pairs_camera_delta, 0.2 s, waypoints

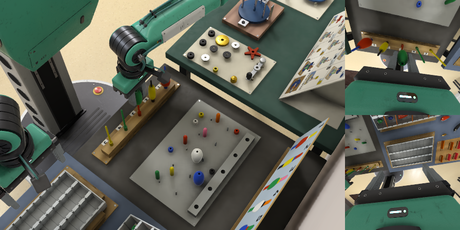R -262 124 791, 1 52 85, -61 68 -41, 110. L -97 -50 1115, 1 52 85, -61 68 -41, 27. Base. Camera 1797, -2 -53 -85

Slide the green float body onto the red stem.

R: position x=+0 y=+0 z=+0 rotation rx=-0.1 ry=+0.0 rz=+0.0 | L: position x=+0 y=+17 z=+27 rotation rx=+0.1 ry=+0.0 rz=+0.0 grip=-27 | base forward=+0 left=+0 turn_left=+0.0
